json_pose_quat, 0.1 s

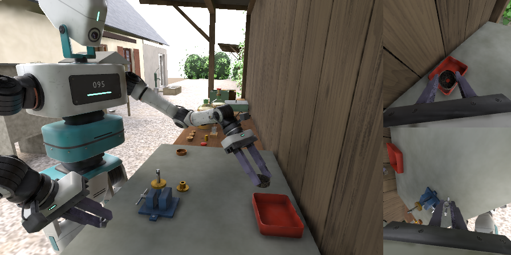R 367 -210 88, 11 63 -77, -61 -57 -56, 22. L 709 142 121, 64 -26 -72, -37 -93 0, 53. Base. Camera 793 -497 473, -46 84 -28, 88 48 0
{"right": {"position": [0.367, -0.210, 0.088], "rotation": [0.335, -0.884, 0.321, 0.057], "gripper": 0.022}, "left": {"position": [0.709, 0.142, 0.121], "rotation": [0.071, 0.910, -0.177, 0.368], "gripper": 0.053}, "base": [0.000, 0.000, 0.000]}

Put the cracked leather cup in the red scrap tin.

{"right": {"gripper": 0.000}, "left": {"position": [0.714, 0.140, 0.119], "gripper": 0.049}}
